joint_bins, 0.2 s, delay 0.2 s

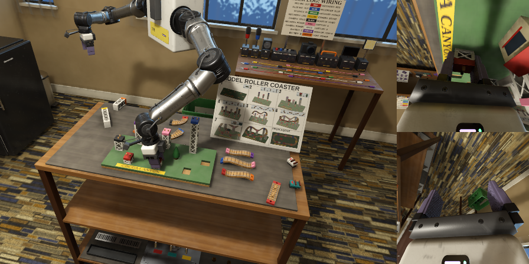R joints 35 66 -39 127 73 -100 50, 385 -340 207, 0 0 -100, 0 -100 0, 94. L joints 73 74 -108 83 81 -66 -30, 408 589 55, -16 15 -98, -70 -71 0, 35. Torso joints 420. Base. Camera 754 1316 782, -48 -65 -58, -83 56 6

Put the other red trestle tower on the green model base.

128 128 128 128 128 128 128 255 128 128 128 128 129 128 128 125 128 128 128 128
